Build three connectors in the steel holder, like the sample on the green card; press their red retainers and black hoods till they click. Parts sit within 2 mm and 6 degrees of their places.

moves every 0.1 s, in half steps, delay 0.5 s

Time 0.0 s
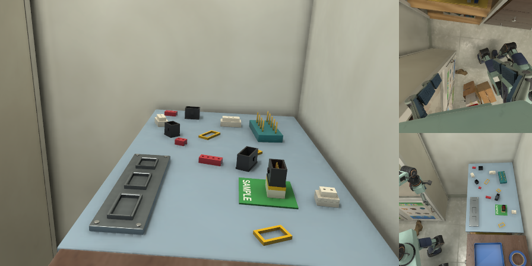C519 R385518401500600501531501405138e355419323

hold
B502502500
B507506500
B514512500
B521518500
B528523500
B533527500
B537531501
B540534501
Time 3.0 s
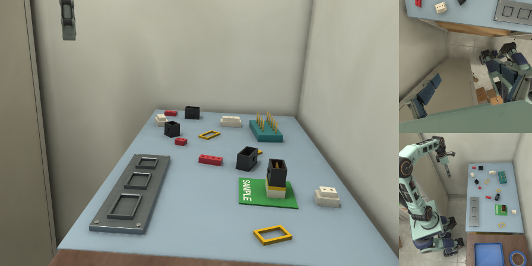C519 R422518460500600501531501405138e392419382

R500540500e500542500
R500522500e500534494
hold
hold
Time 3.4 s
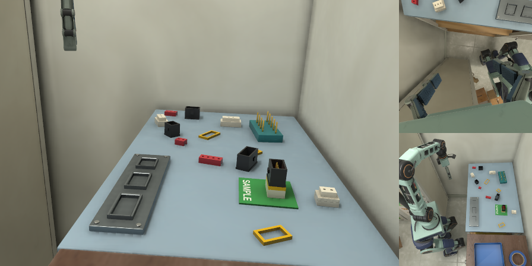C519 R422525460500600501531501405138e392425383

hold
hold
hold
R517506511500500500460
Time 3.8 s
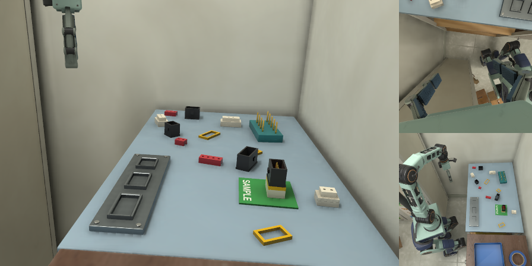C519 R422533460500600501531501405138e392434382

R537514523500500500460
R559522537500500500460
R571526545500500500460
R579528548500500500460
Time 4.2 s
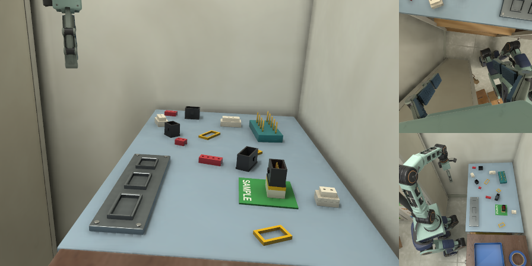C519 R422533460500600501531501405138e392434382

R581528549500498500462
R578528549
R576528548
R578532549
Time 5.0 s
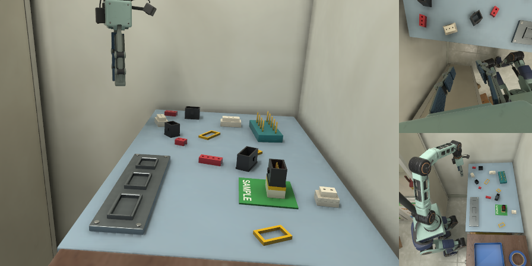C519 R448543477499600500532500405063e403444404

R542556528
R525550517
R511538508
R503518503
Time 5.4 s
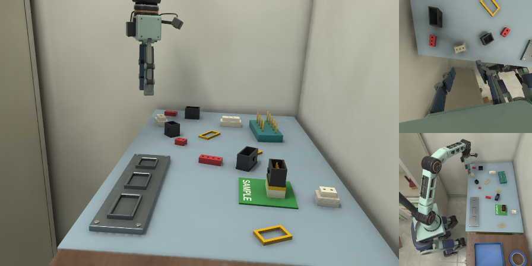C519 R464551487499600500532500405063e414455417

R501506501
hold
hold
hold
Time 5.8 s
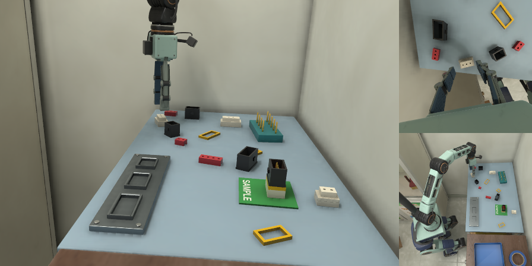C519 R473562492499600501533501406063e422466424

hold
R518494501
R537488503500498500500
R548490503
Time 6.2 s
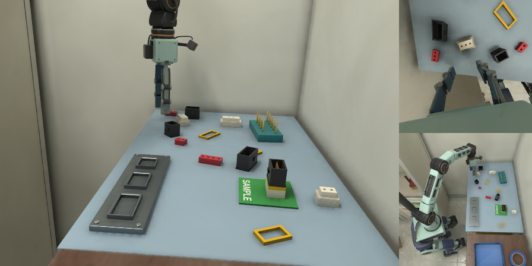C519 R473564492500600501533501406063e422467425

R548496503499496499500
R550502504499496499500
R548506506500496500500
R541510504
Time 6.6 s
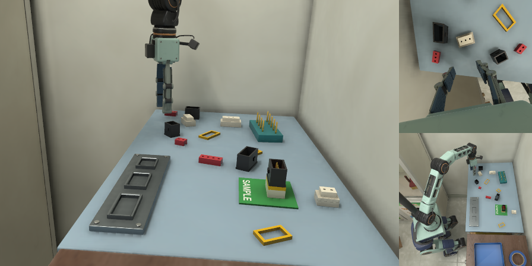C519 R476563493500600501533501406063e423468425

R531514503500498500500
R516510501
R507506501
hold
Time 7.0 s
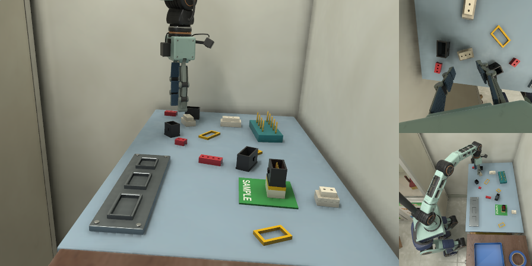C519 R486562493500600501536500407063e429475426

hold
R501512499
R504524499501502499500
R504530499
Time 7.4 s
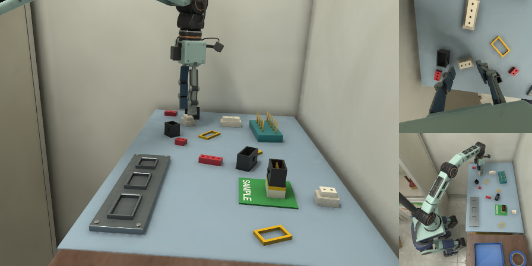C519 R491564494500600500537500407063e435482428

R501526499
R500518500
R500512500
R500506500
hold
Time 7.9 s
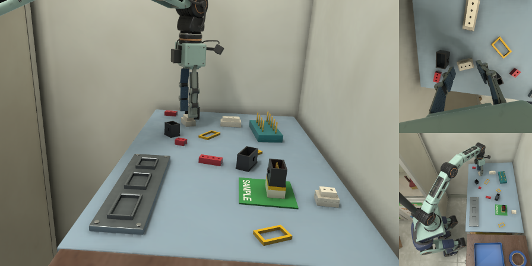C519 R492567494500600501536501407063e435482428

R500500500
R500500500499500499460
R500500500499500499460
R500500500500500500460
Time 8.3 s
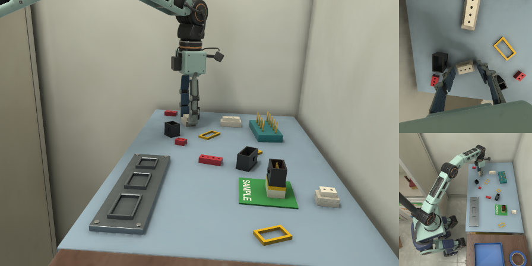C519 R492571494500600501536501407063e435483428

R500500500500500500460
R500500500500500500490
R500500500500500500490
R500500500500500500490
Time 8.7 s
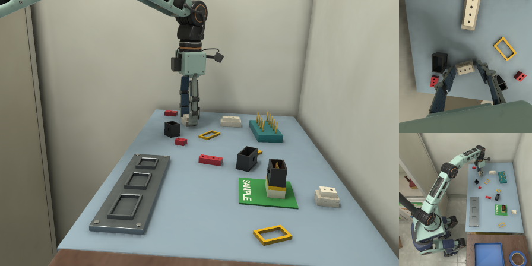C519 R492572494501600501536500407060e435483428

hold
hold
hold
hold
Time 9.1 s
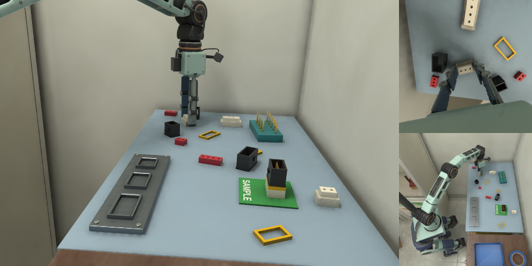C519 R492572494501600501536500407047e435483428

R500480497500502500500
R499458490500506500500
R494442466500508500500
R489442441500510500500e470422465
R483452415500512500500e462408451
R477472398499512501500e463412444
R477488390499510501500
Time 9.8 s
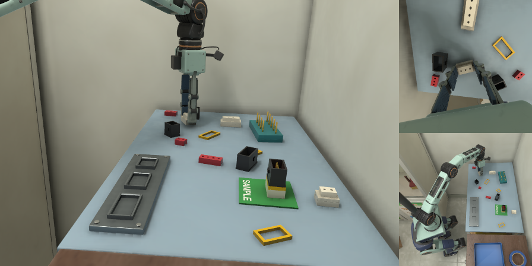C519 R492569493501600501535500406047e435483428

R477494387499510501500
R477498387499512501500
R479500391499512501500
R477500387497510503500
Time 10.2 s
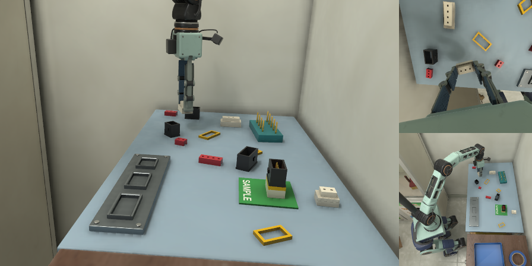C519 R489558479502600501527501404047e429467421

R477500390497510503500
R477500390497512500500
R477500390497512500500
R478498388499510501500
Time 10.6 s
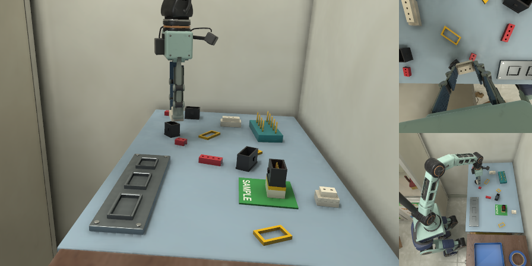C519 R485557455502600502519501402047e422451407

R479500391499510501500
R477504390499512501500
R479508397499512501500
R483518407499510501500
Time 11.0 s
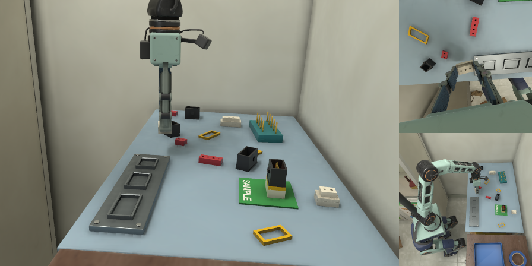C519 R480557431502600501511501401047e416442394

R486526426497510500500
R491530455497510500500
R496528479499506499500
R497520492
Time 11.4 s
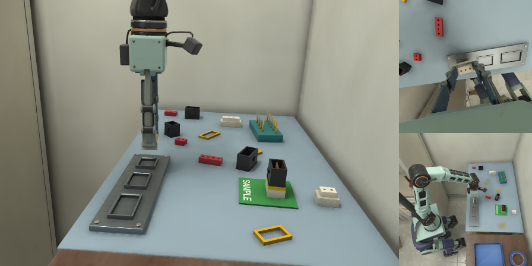C519 R475558407501600501503501400047e409436381

R499506499500502500500
R500500500
hold
hold
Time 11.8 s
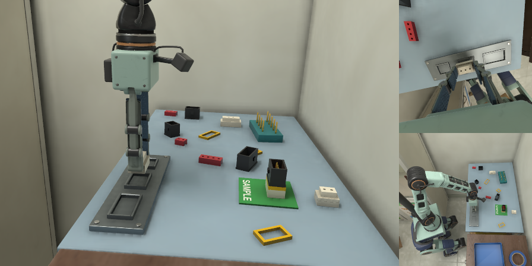C519 R473563393501600500496500400047e408435376

R500506500
R500512500
R500514500
R501512501
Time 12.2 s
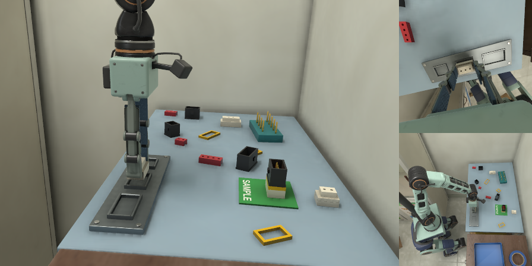C519 R473565393501600500495500400047e409435377

R500512500
R500512500
hold
hold
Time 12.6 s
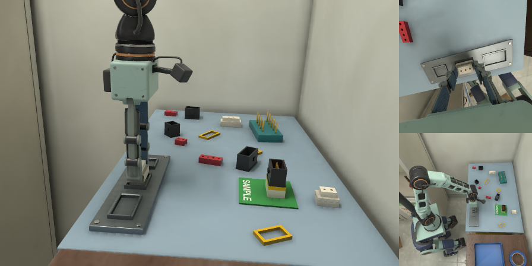C519 R473567393501600500495500400047e410436378

R500502500500500500512
hold
hold
hold
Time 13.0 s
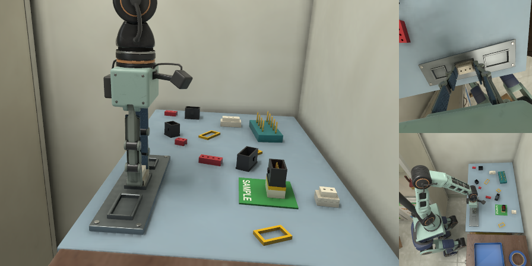C519 R473569393501600500494500400047e412436379

hold
hold
R500476500
R506452500
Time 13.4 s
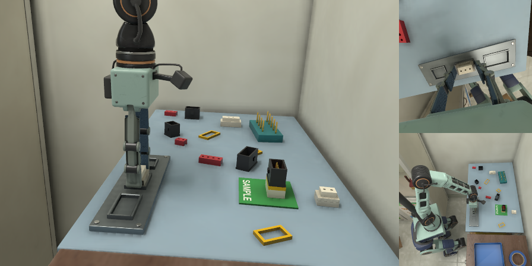C519 R473569393501600500494500400059e412437379

R528436497500500497500
R559438494500502497486
R592454490500504497500
R617474487
R627492486500502497500e582538542
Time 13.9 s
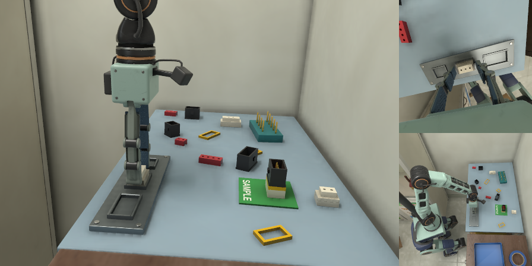C519 R473566393501600500495500400059e411436378

R630500486499502496500
R629500487500504494500
R630500486500504494500
R629502487500502494500
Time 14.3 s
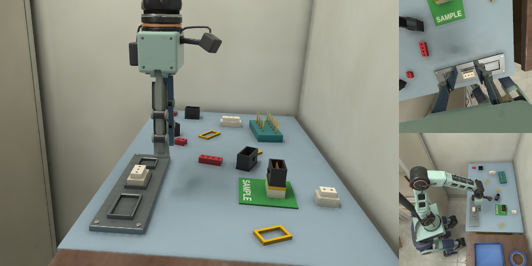C519 R488554391504600500493500400045e411436377

R629502487499502493500
R626508487499504493500
R619514488
R596528491501502493500
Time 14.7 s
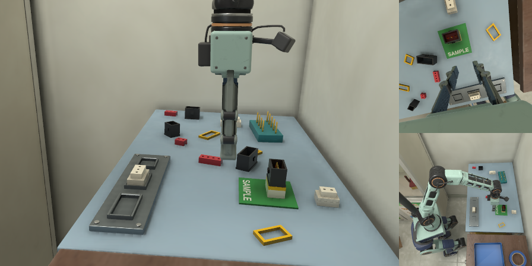C519 R516554388505600500491500400045e430445385

R572538493501502493500
R544538496500502494500
R524536499500502494500
R507520501
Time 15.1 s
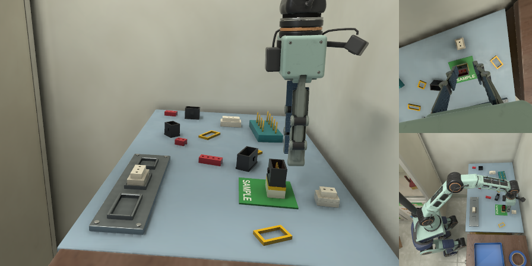C519 R543555385507600498489499401045e450461386

hold
R500500500
hold
hold
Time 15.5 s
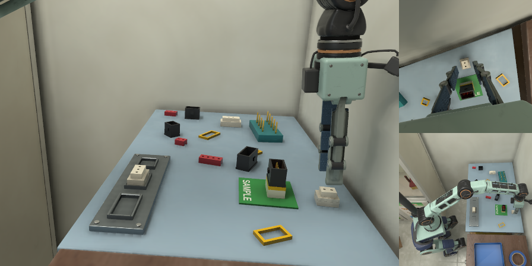C519 R556562384510600498487500401045e462476383

hold
R497514500
R496526501
R496530501
R499526501
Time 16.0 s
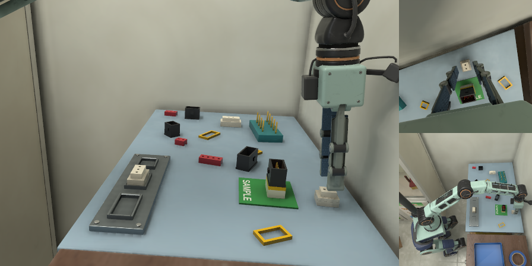C519 R556564384512599499487500401045e462476384

R500520500
R500514500
hold
R499502499
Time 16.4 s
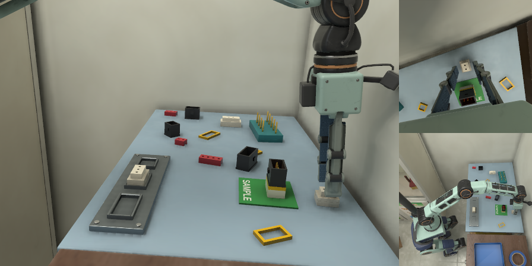C519 R556567384512599499487500401045e462477384

R500500500499500501460
R500500500499500501460
R500500500500500500460
R501500499500500500467
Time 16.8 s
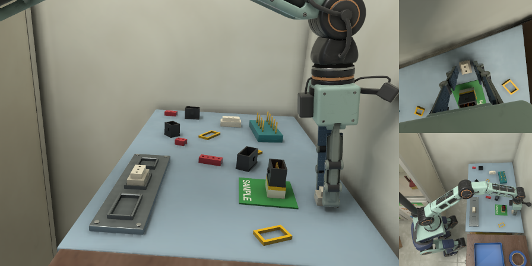C519 R556571384512599499487500401045e463478384

hold
hold
hold
hold
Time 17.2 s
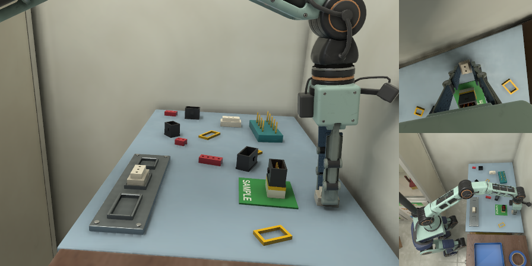C519 R556571384511599498487500401030e463478384

R500466500
R496430501500496500500
R479404507500478500500
R456408516501458501500
R425438527501448501500
